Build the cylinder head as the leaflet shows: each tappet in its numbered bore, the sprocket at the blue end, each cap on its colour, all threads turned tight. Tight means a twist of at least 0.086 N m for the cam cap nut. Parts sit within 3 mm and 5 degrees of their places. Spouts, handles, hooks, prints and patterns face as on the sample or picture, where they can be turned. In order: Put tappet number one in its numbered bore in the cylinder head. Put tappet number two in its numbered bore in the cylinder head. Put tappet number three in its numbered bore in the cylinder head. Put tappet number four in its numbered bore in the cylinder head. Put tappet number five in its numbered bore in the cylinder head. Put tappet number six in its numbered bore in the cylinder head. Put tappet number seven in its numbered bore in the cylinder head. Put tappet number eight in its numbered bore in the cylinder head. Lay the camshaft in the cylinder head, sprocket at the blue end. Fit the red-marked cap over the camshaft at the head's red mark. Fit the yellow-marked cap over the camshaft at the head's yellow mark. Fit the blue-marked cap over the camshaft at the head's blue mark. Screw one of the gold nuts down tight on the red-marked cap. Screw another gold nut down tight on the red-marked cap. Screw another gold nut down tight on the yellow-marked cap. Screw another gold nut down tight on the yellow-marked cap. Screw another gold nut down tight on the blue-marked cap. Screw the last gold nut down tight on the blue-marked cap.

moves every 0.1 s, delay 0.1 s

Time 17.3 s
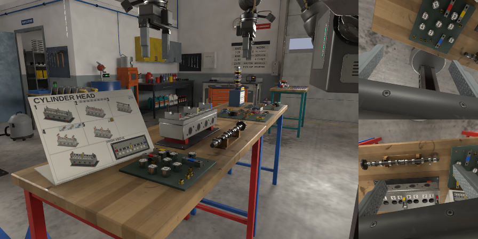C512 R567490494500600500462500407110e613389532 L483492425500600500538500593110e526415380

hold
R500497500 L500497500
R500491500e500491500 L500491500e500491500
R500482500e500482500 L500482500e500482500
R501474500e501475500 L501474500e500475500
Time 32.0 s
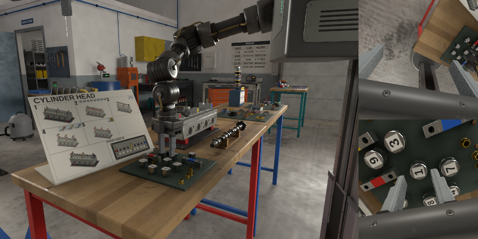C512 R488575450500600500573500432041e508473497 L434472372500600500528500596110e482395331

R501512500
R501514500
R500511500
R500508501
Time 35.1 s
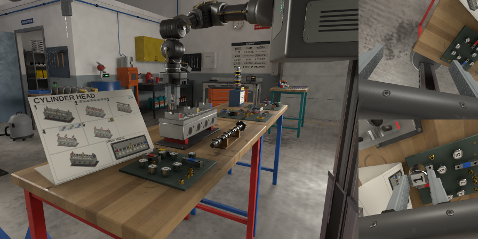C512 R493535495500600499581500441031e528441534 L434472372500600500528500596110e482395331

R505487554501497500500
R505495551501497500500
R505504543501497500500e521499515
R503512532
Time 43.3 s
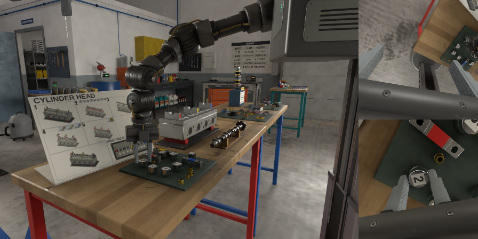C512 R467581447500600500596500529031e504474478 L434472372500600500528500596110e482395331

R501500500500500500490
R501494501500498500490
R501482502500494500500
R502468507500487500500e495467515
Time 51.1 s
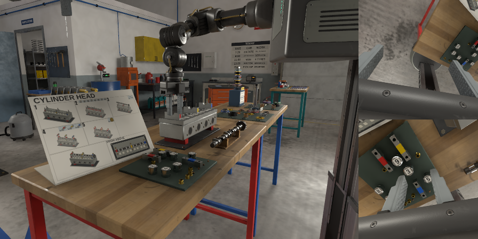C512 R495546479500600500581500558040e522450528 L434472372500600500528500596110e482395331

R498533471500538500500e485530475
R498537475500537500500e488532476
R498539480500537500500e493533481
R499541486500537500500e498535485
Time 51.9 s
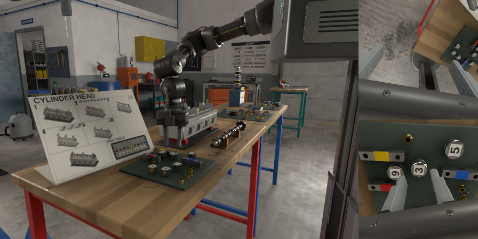C512 R493573464500600501595500469040e516475513 L434472372500600500528500596110e482395332

hold
hold
hold
R501506500
R501512499
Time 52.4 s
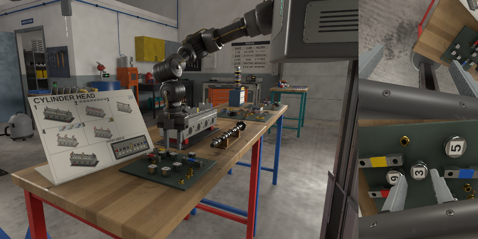C512 R493575464500600501593500464040e516477512 L434472372500600500528500596110e482395332

R501514499
R500511500
R500508500
R500506500
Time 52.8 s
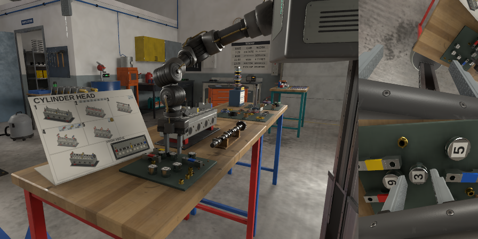C512 R493580464500600500593500464040e517480511 L434472372500600500528500596110e482395332

R500503500
hold
hold
hold
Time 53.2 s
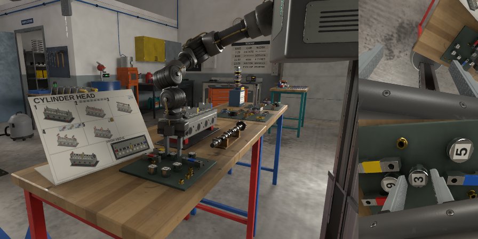C512 R493581464500600501593500464040e517481511 L434472372500600500528500596110e482395332

R500500500499500500460
hold
hold
hold
hold
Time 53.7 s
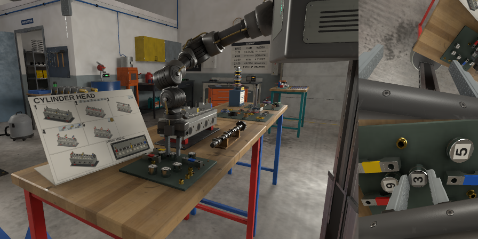C512 R493581464500600500593500464031e518481511 L434472372500600500528500596110e482395332

hold
R500493500
R500482500
R500468501
R501455503e495468510
R501446506e496460513
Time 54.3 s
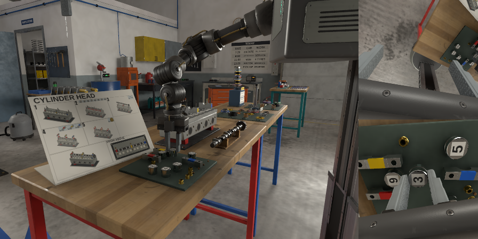C512 R493575464500600500593500464031e517478513 L434472372500600500528500596110e482395332

R502442510500499500500e496450513
R504445516e501449516
R504447522e505444518
R506450530e514448524 Le501499499
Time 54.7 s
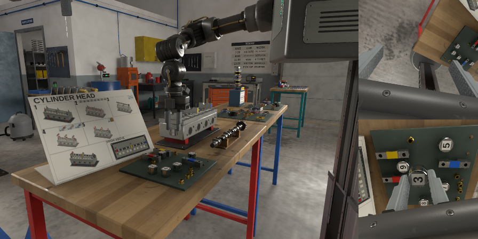C512 R494555468499600500594501465031e516460519 L434472372500600500528500596110e482395332

R507455537e522457529
R509463544e530469535
R509472549
R509479553500499500500
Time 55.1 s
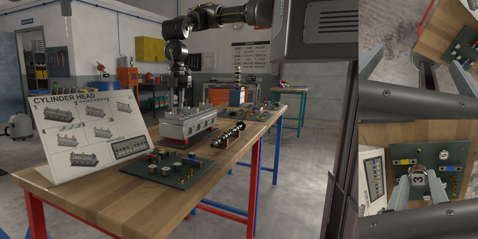C512 R496537481499600500593500465031e524444530 L434472372500600500528500596110e482395332

R509486556
R509491557
R510495557e539495528
R510498558
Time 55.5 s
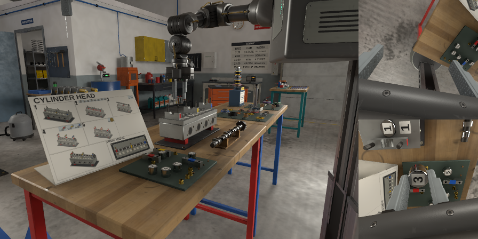C512 R500531502499600499594500465031e539440543 L434472372500600500528500596110e482395332

R509501557
R510508557501499500500
R509514555
R508524547
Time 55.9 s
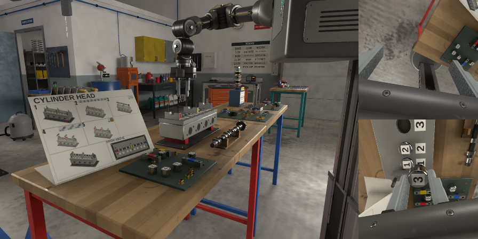C512 R504531524499600499594500466031e553440552 L434472372500600500528500596110e482395332

R506534538
R504537525
R502534514
R501523505
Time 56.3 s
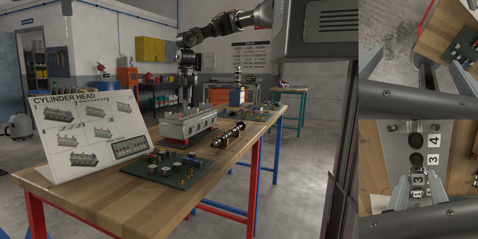C512 R507543539500600500594500466031e559447555 L434472372500600500528500596110e482395332

R500511500
hold
hold
hold
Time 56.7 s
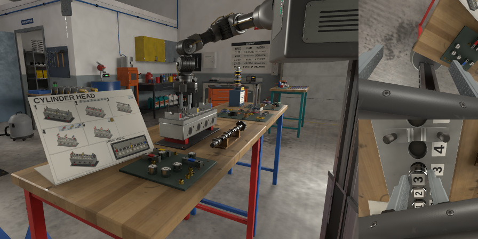C512 R507549541499600500594501466031e558450555 L434472372500600500528500596110e482395332

R500500500
R500501500
R500503500500501500500
R500504500
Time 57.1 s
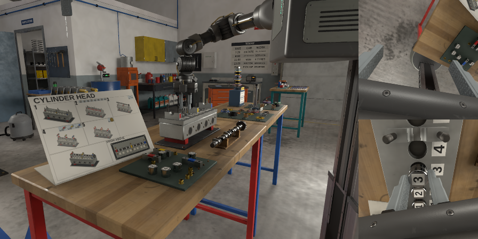C512 R507549541499600500594501466031e558450555 L434472372500600500528500596110e482395332

R500505500
R500506500
R500506500
R500506500
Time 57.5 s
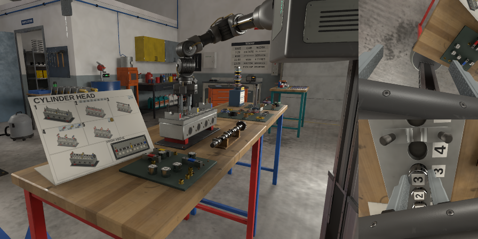C512 R507552541499600500594501465031e558451554 L434472372500600500528500596110e482395332

R500506500
R500506500
R500506500
R500506500
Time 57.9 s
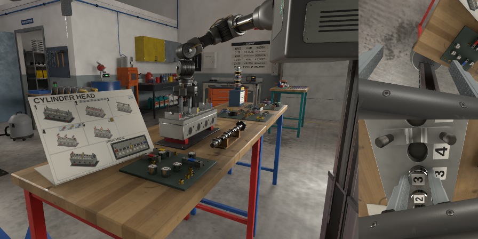C512 R506554541499600500594501466031e557453554 L434472372500600500528500596110e482395332

R500506500
R500506500
hold
hold
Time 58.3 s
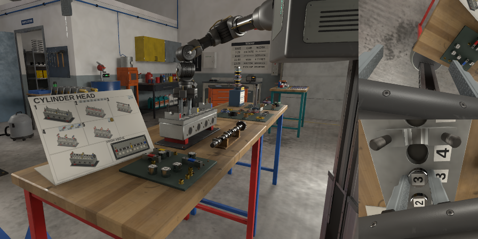C512 R507556541499600500594500465031e557454554 L434472372500600500528500596110e482395332

hold
R500501500500500500510
R500501500500500500509
hold
hold
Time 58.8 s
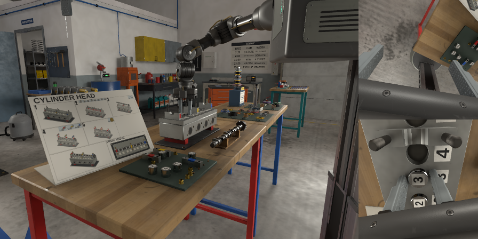C512 R507557541499600500594500465041e557454554 L434472372500600500528500596110e482395332

R500493499
R500481499
R499467495
R498456487500501500500
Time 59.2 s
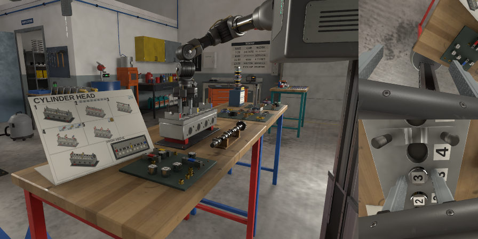C512 R506554540499600500594500466040e557453554 L434472372500600500528500596110e482395332

R496455473500502500500e495474497
R494462459
R492475448500501499500
R491488442500501499500
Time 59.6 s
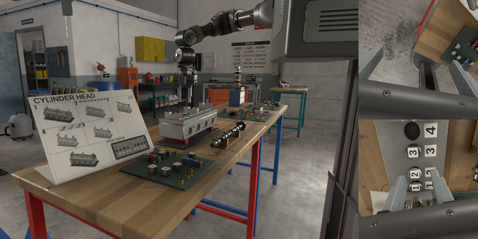C512 R505538532499600500593501464040e556444554 L434471372500600500528500596110e482395332

R490497440500502499500
R490504439
R490509440499502500500e460505473
R491512440e459507468
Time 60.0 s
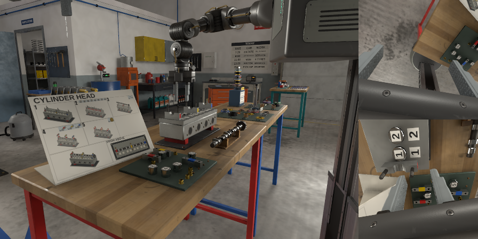C512 R501535509500600501592500462040e543444546 L434472372500600500528500596110e482395332

R491514440499502500500e459509465
R491514439
R491516441500502500500
R491517441
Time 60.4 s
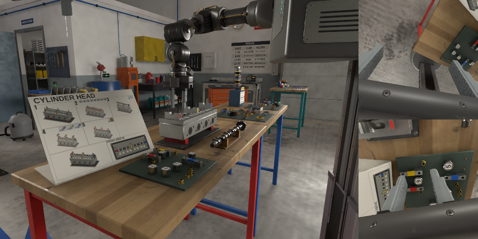C512 R498540487500600500592500460040e527447533 L434471372500600500528500596110e482395332

R491518442500501500500
R491519442499501500500
R491521443499502500500e473518450
R491523443
